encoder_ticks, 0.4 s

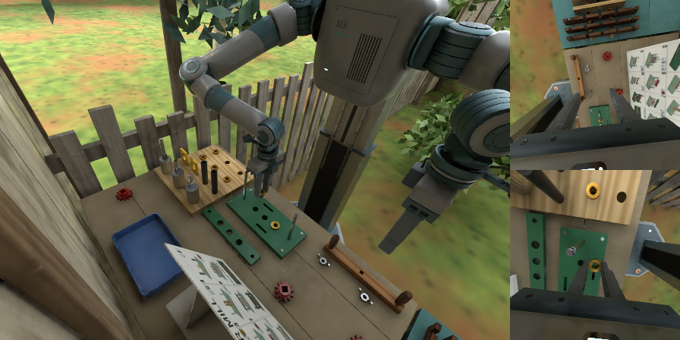R joints 63 22 -102 117 -122 83 10, 403 -37 54, -1 0 -100, -100 1 1, 30. L joints 87 72 -88 129 89 -90 -33, 448 369 295, 0 0 -100, 100 0 0, 70. Torso joints 874. Base. Camera 869 351 683, -55 -51 -66, -73 68 9
2768,2295,882,3379,657,2990,2167,30,3036,2862,1045,3518,3056,1029,1678,70,874,0,0,2048

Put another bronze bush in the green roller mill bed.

2765,2196,903,3239,683,2975,2124,20,3037,2861,1046,3520,3057,1028,1681,70,874,0,0,2048
